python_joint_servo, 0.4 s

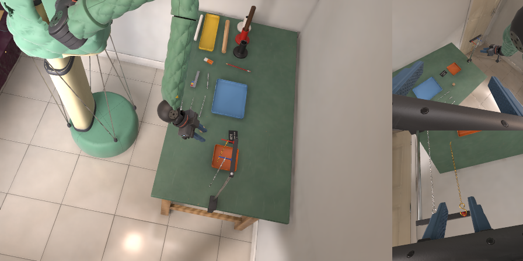R joints 129 -7 129 126 127 60 54, 663 -583 470, 72 -10 -68, 13 99 0, 35. L joints 94 29 -41 122 -95 87 36, 578 -24 910, 47 -69 -56, -84 -55 -3, 110. Torso joints 889. Camera 520 -1165 1682, 8 44 -89, 99 4 12
right.servo_j([2.258, -0.130, 2.248, 2.207, 2.212, 1.052, 0.942])
right.gripper.move(0.035)
left.servo_j([1.643, 0.512, -0.714, 2.131, -1.650, 1.517, 0.622])
left.gripper.move(0.110)
torso.move(0.889)

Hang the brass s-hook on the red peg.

finish()
